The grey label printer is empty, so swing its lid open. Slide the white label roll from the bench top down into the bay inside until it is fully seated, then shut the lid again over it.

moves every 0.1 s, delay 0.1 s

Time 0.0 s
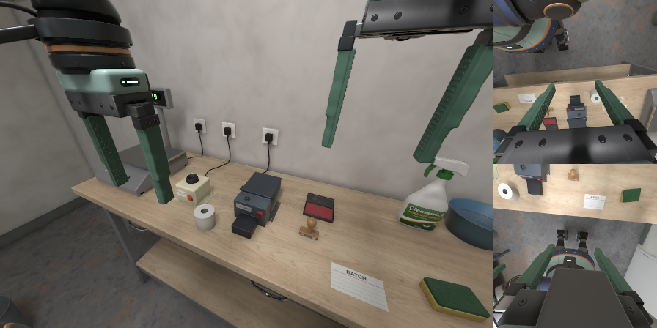C529 R536524297500600499591500458080e568493240 L466541300500600500410500543080e403504275

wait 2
L499498503500499498500
L498496508501498495500
L496494513502497492500
L494491517503497490500
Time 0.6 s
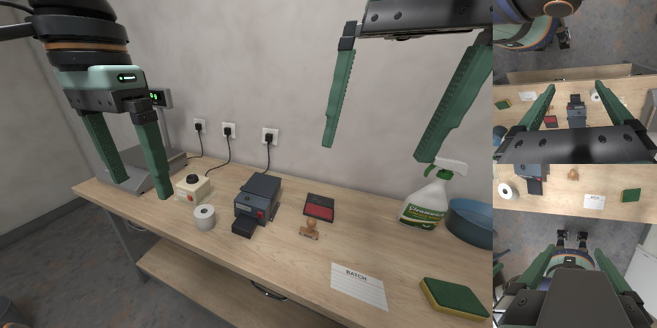C529 R536524297500600499591500458080e568493240 L466540302504600501409503542080e401506275

L491490522503496487500e485516500
L488489527503494485500e482520500
L484488531504493483500e481526503
L480489536504492481500e480531505
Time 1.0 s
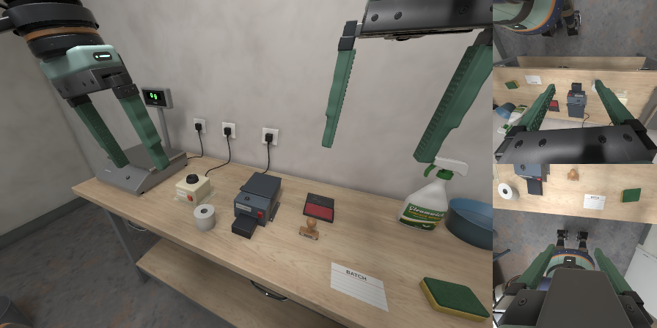C529 R536524297500600499591500458080e568493240 L462536311523597506409519536080e395513276

L476492540503491479500e481535507
L472496543503491479500e482539509
L470502546502491480500e486541512
L470509549501490479500e489545514
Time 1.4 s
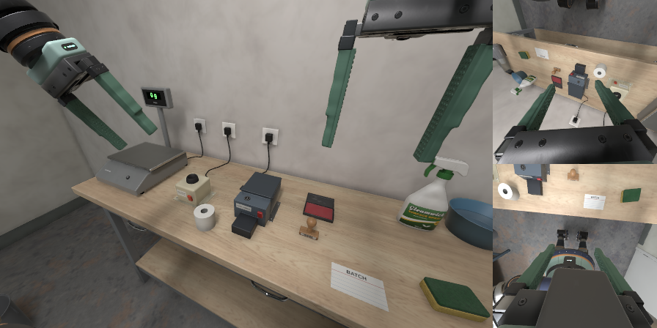C529 R536524297500600499591500458080e568493240 L452532329551585515415546527080e386528279

L472517551500490479500e494546518
L475525553499490480500e499548522
L482534553497491483500
L491540552496493485500e511545526
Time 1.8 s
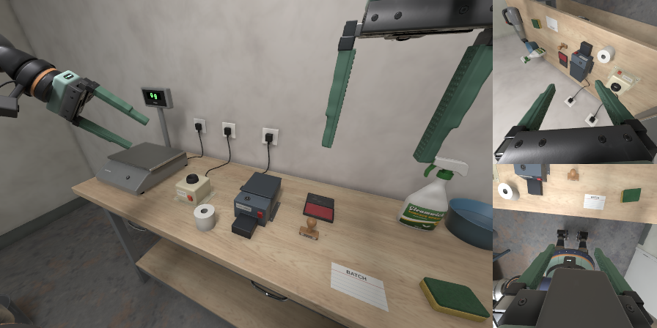C529 R536524297500600499591500458080e568493240 L439538351572565524431571515080e384549287

L500546550494495486500e517542526
L511550548494496488500e522538528
L521552544494497491500e526535527
L531550539494499494500e529528526
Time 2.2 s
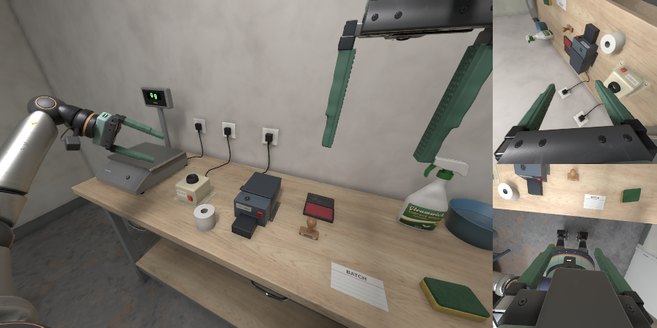C529 R536524297500600499591500458080e568493240 L439557373583550526448585504080e391568299

L539549534494501496500e533524526
L545546528494502497500e534520524
L547541521495502499500e533517520
L548536516496503500500
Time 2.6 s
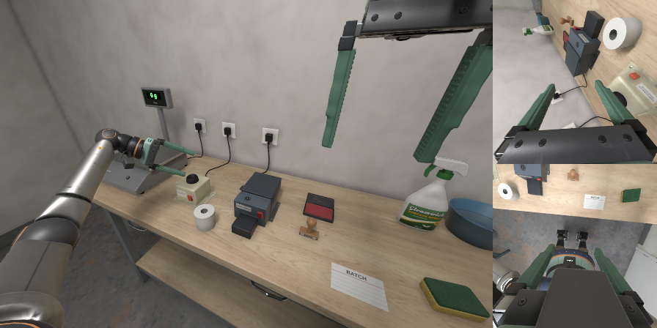C529 R536524297500600499591500458080e568493240 L455579388587545520455589496080e405579310

L546529512497504501500
L545525508498504502500
L540521505499504503500
L532516502499504503500
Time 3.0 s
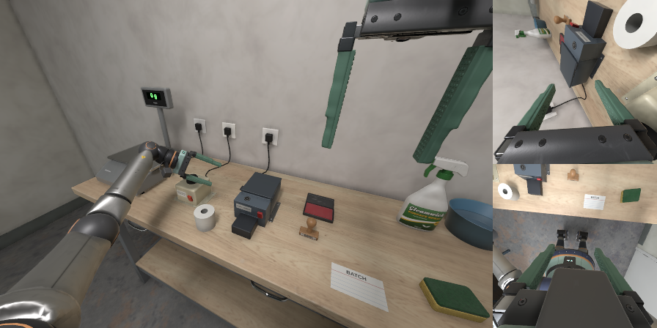C529 R536525297500600499591500458080e568493240 L476593394588547512454588494080e419583318

L526512501499503502500
L518508501
L511505500500501501500
hold
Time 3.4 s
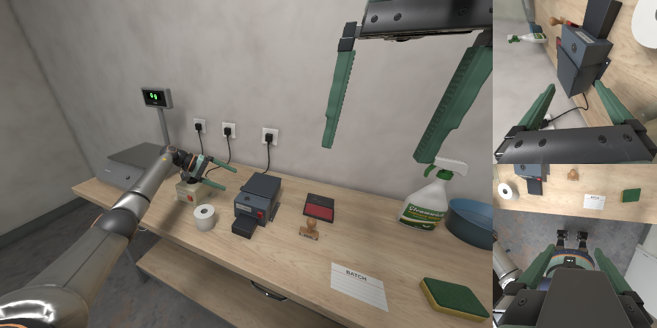C529 R536525297500600499591500458080e568493240 L488598395587550508451587495080e427583321

L501500500
hold
L500500500
L500500500500500500460
L503503500
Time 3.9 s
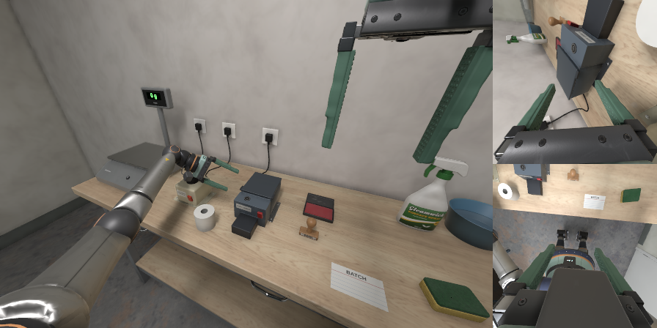C529 R536525297500600499591500458080e568493240 L489599395586550507450586496080e428583321

L508507500
L514512501
L518515501
L517511500
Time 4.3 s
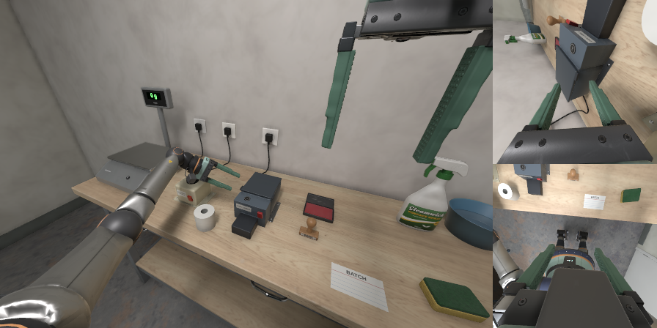C529 R536525297500600499591500458080e568493240 L492602395586550507450586496053e430584321

L515505500
L511500499
L508496499
L504493500
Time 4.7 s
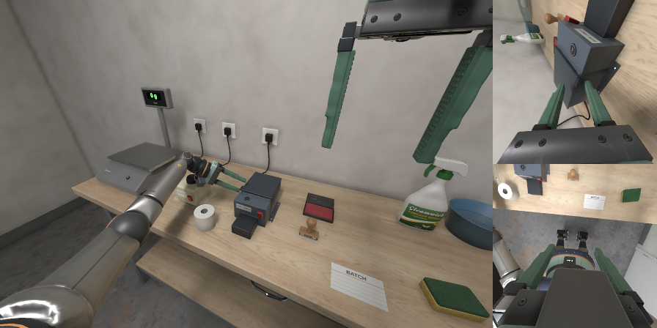C529 R536525297500600499591500458080e568493240 L499604395586550507450587496040e433586322

L502489500
L501485500
L502478500
L502472500500498497500
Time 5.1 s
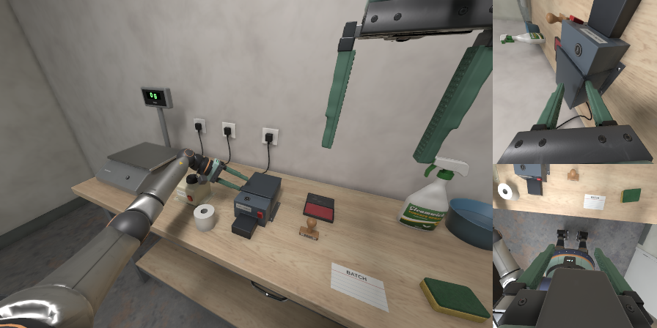C529 R536525297500600499591500458080e568493239 L500603394585552507449586495043e433585321

L501483500497497499500
L503488504492493497500
L504488508487487494500
L505488510484484492500e501506498
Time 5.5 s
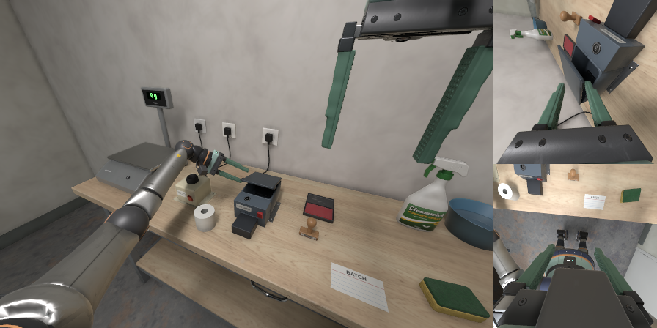C529 R536525297500600499591500458080e568493240 L501593396587548510453587488041e433582323

L505488512483482491500e502507499
L507486515482482491500
L508482519483482490500
L510480522483482489500
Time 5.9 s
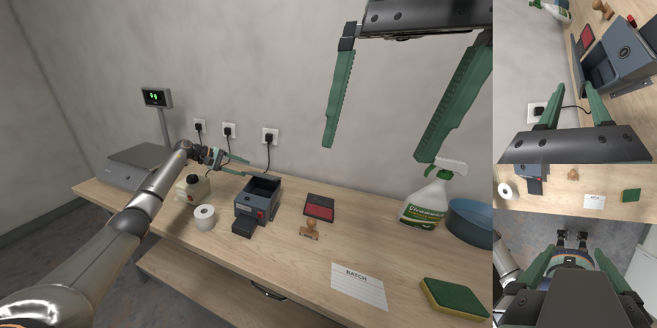C529 R536524297500600499591500458080e568493240 L503587401589540521472585456041e433584322

L513481524483482488508
L517486525484483488500
L519491525483483487500
L519494522483484486500
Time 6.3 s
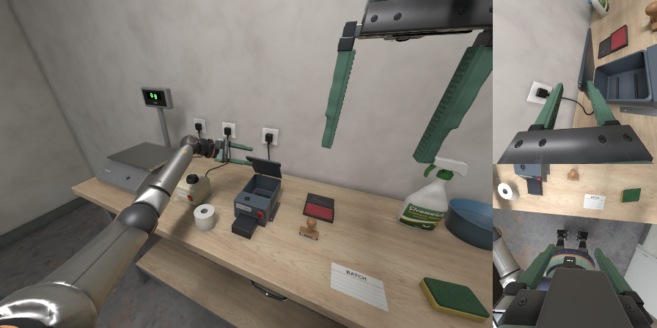C529 R536524297500600499591500458080e568493240 L509578411588531535501573431049e439582324

L517496519483486486528
L517496517482487486500
L518497516481488486523
L517497513481489486500
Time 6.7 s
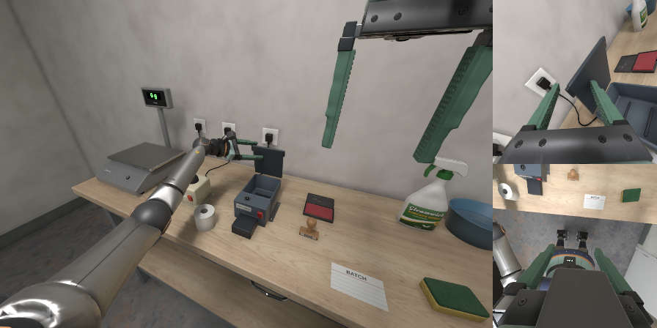C529 R536524297500600499591500458080e568493240 L516576420586523546531548418066e447580326

L515497512480489485500
L512496511480490485500
L510495511481491486500
L507495509485493488500
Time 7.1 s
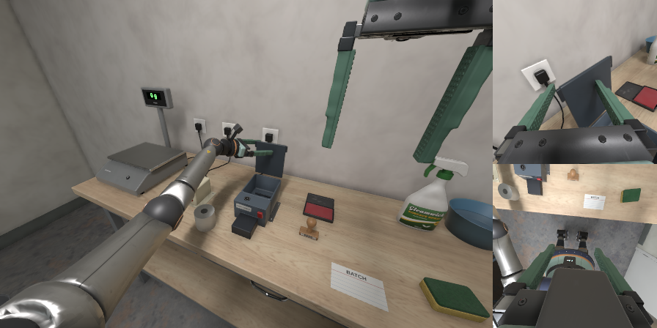C529 R536524297500600499591500458080e568493240 L523574425583519552551512415080e454577327

L505497506489495492500
L502498503494498496500
L501499501498499498500
L500500500
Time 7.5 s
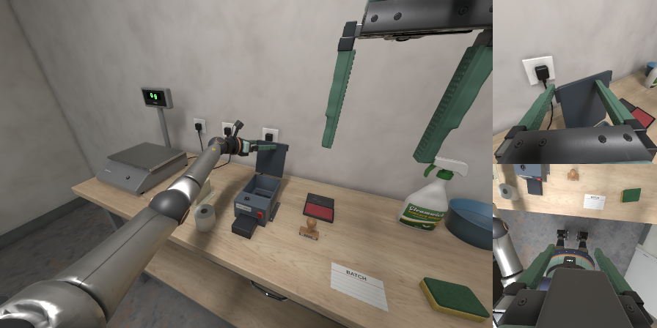C529 R536524297500600499591500458080e568493240 L525573428582517555557491418080e457573327

hold
hold
L495500498
L490498496
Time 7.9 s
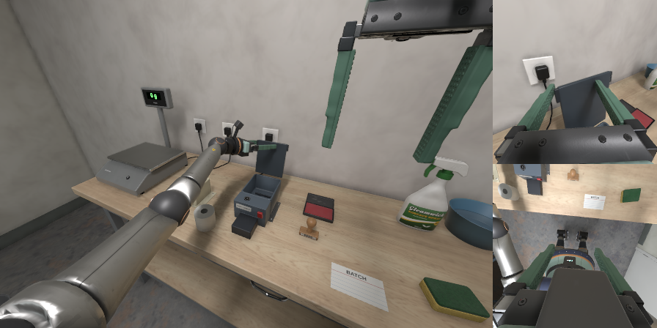C529 R536524297500600499591500458080e568493240 L525573428582517555557490419080e457574327

L482497492
L475496488e474521494
L470499483500500501500e468524491
L467502479e463524488
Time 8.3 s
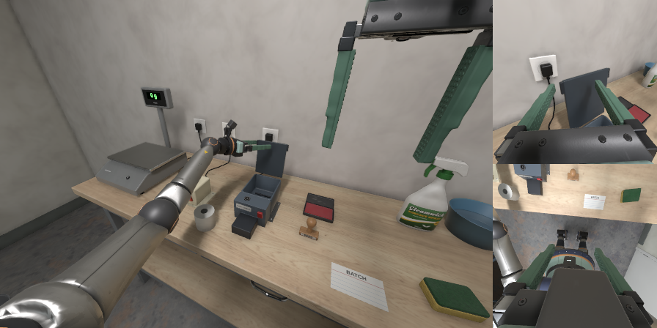C529 R536524297500600499591500458080e568493240 L518572425582517555557490419080e449581326

L466509472500499501500e458527482
L465514466500499502500
L464518463501500503500
L463518463501500503500
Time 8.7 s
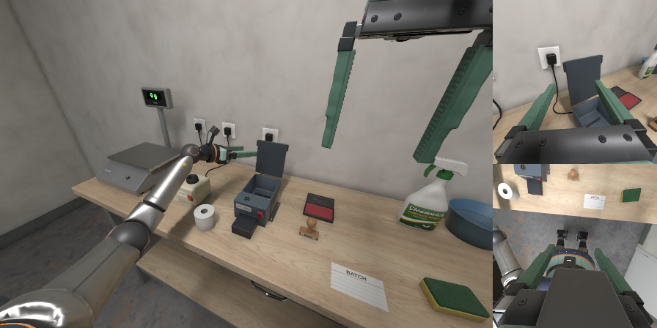C529 R536524297500600499591500458080e568493240 L503575412580519557559492419080e430592318

L463518463500499502500
L464518462500499502500e458510463
L464518462500500502500
L463519462501500503500
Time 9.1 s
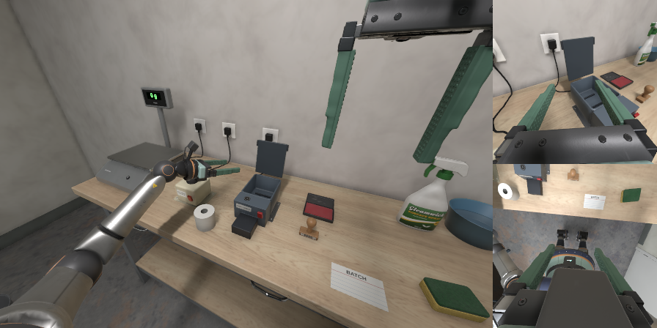C529 R536524297500600499591500458080e568493240 L487584395579522558560495420080e410598302

L463518462501500503500
L464519462500500502500e479509453
L466520465500500502500e489514454
L469521469500499502500e495515456
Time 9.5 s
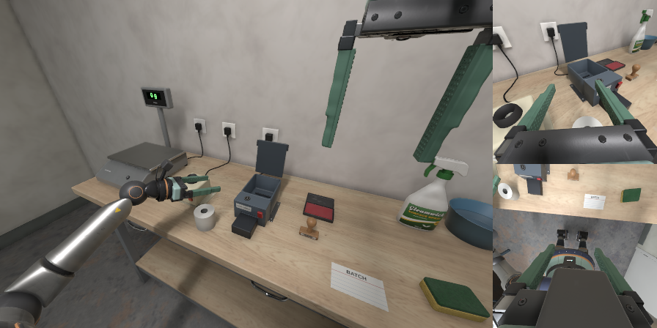C529 R536524297500600499591500458080e568493240 L471592378578525558560497420080e396600282

L471523471
L474524474501500501500
L479522479
L482521483500500501500
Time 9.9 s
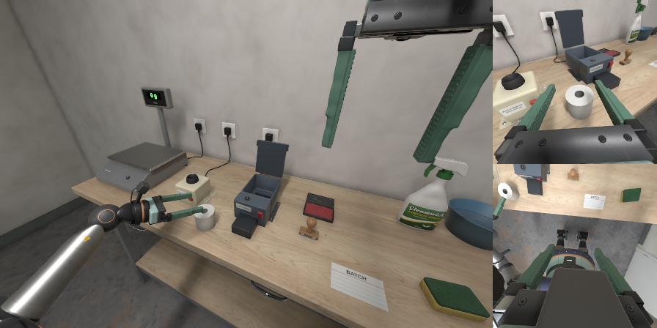C529 R536524297500600499591500458080e568493240 L459602365576526559561500421080e395607264

L489516490
L495510496
hold
L500502500
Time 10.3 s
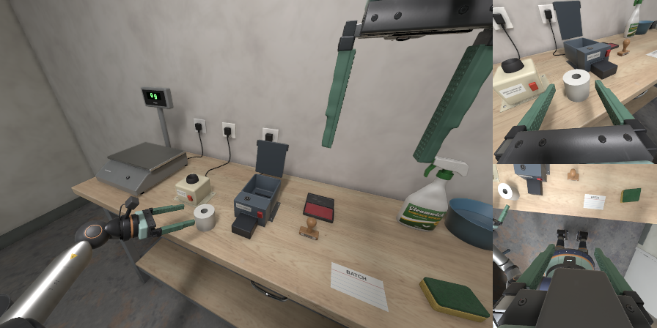C529 R536524297500600499591500458080e568493240 L454608360576527559561500421080e397609256

hold
hold
L503503501
L506508503
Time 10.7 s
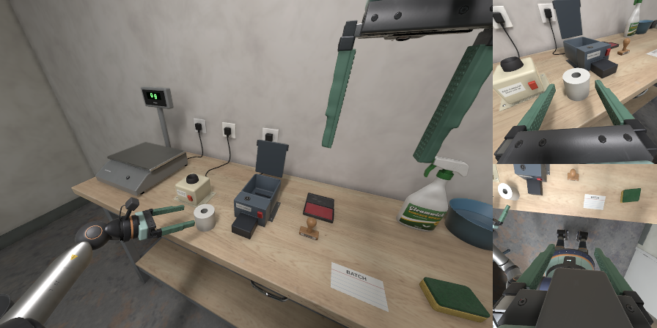C529 R536524297500600499591500458080e568493240 L454609360576527559561500421080e397609256

L510513506
L514516508
L517515511
L518513513
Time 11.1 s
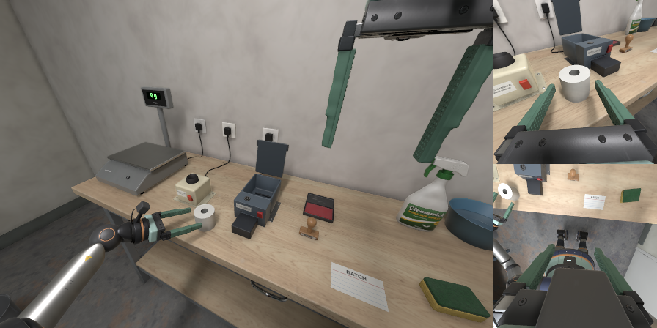C529 R536524297500600499591500458080e568493240 L459615363576527559561500421080e399611258

L516510513
L514507510
L510504507
L506502504
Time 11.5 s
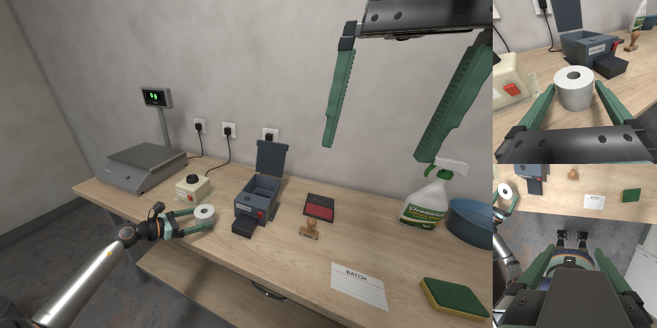C529 R536524297500600499591500458080e568493240 L466619368576527559561500421080e402613264

L502501502
hold
hold
L500500500500500500486
hold
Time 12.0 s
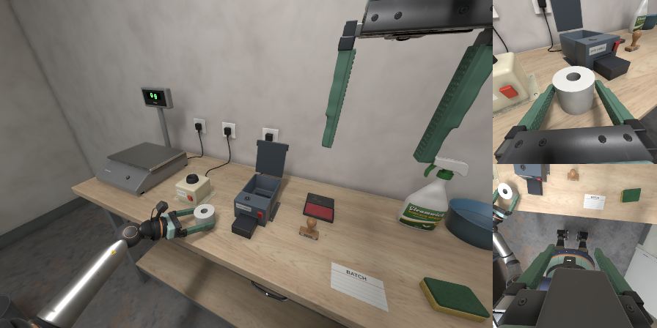C529 R536524297500600499591500458080e568493240 L467619369576527559561500421080e402613266

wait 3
L500500500500500500493
hold
hold
L500494500
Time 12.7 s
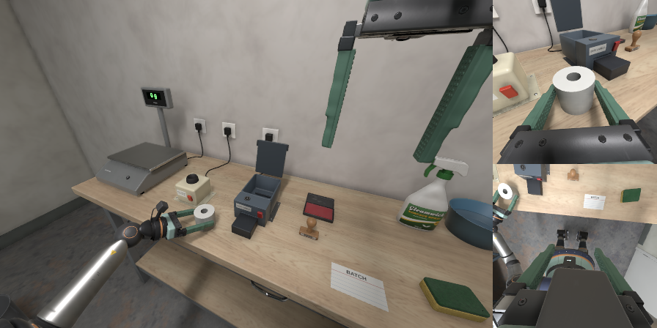C529 R536524297500600499591500458080e568493240 L467619369576527559561500421072e402613266

L500487501499499500500
L500478502497497499500
L500471502495495498500
L501470503488490496500e492490510
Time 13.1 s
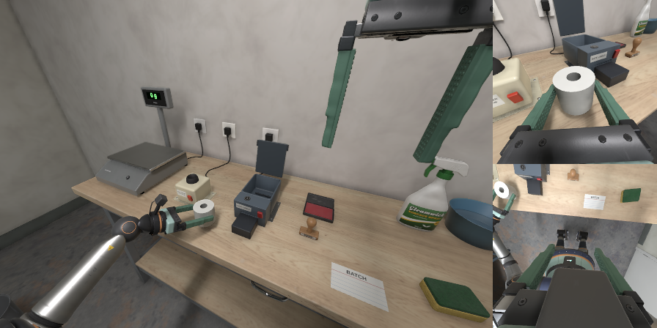C529 R536524297500600499591500458080e568493240 L467612370575528560564497423072e400611267

L502472505482484494500e497492516
L504474506479481493500e499491523
L507476507477481492500e503490531
L509478508477480492500e507489538
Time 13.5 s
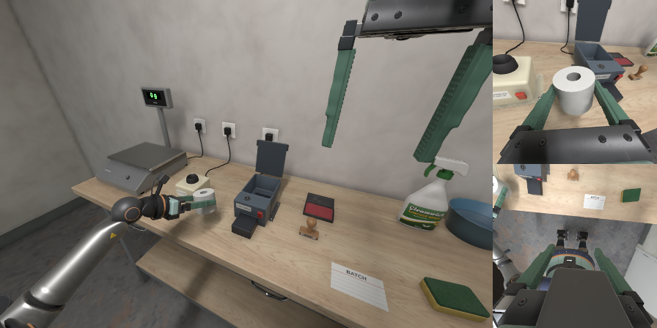C529 R536524297500600499591500458080e568493240 L469600371563540566577472443072e397607274

L511481508477480492500e510486542
L513483508478480492500e515484544
L516485509478480492500e523484546
L519487510477481491500e532486546
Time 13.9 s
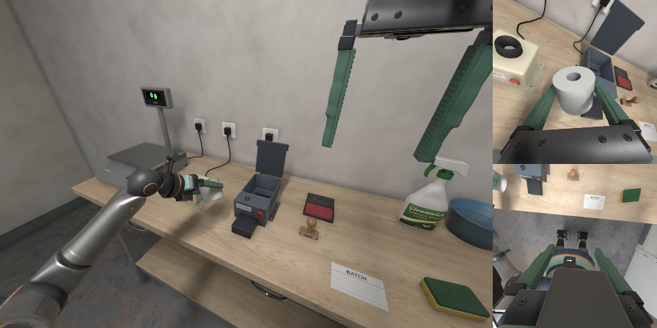C529 R536524297500600499591500458080e568493240 L474593375549557566584449481072e402601292

L522490511477481491500
L525491512478481492500
L528492512478481492500
L531495513478481492500
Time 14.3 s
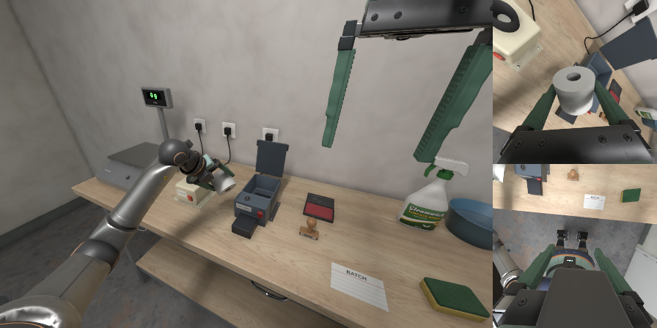C529 R536524297500600499591500458080e568493240 L484589380540573555576440525072e418595311

L533497514477481493500e543475527
L535500515478481493500e539470523
L537501516478481492500
L539504517479481492500
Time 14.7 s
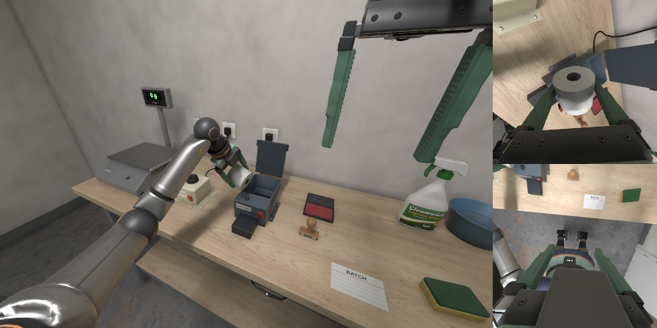C529 R536524297500600499591500458080e568493240 L499589387535586537557449565072e438584323

L538506517481483493500
L531510514485487495500
L520512511491492497500
L510510507497496498500
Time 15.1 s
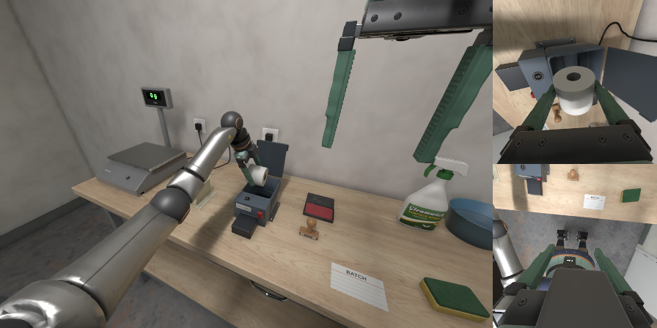C529 R536524297500600499591500458080e567493240 L513593394536591520536466587072e458572327

L503507504
hold
L500500500500500499500
hold
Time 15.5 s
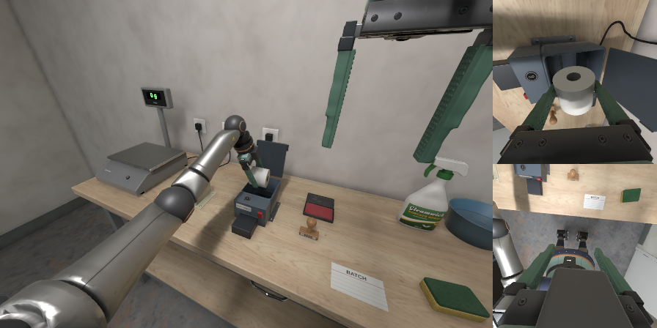C529 R536524297500600499591500458080e568493240 L515596395537591520534467588072e460571327

hold
L501504501
L503509503500501500500
L505515504501502499500
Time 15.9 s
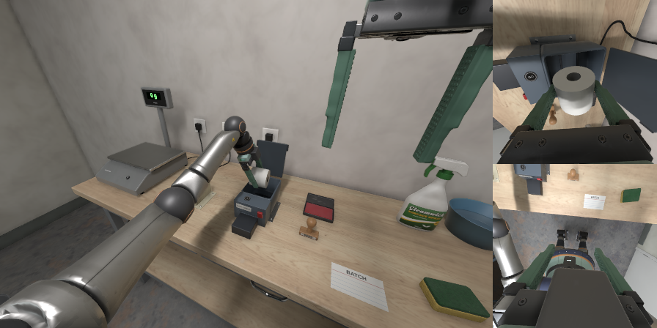C529 R536524297500600499591500458080e568493240 L515597396537591520534467588072e460572327

L507518505502502499500
L506522506
L505524507
L504524508
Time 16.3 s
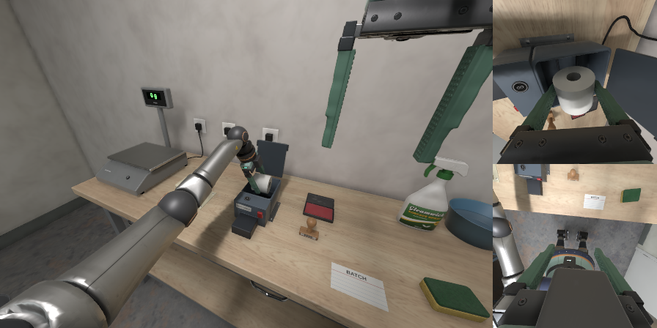C529 R536524297500600499591500458080e568493240 L518606398538590520535465587072e462574326

L504522508500501499500
L503518506
L502514504
L502511503
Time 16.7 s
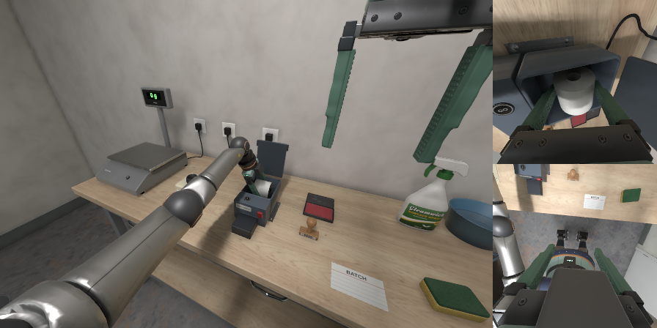C529 R536524297500600499591500458080e568493240 L520615401539590520536465587072e465573326

L501508502
L501505502
L501503501
hold
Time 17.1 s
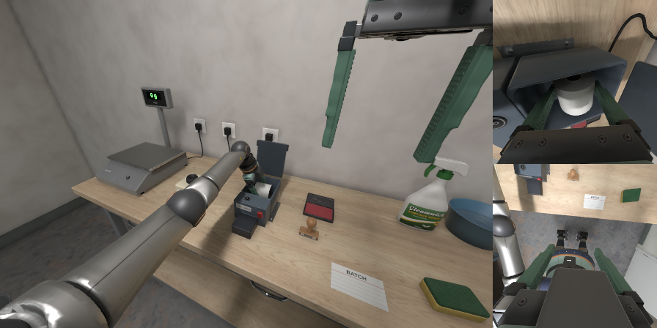C529 R536524297500600499591500458080e568493240 L520619402539590520536465587072e467572326

hold
hold
L499501500500500501510
hold
L500501500
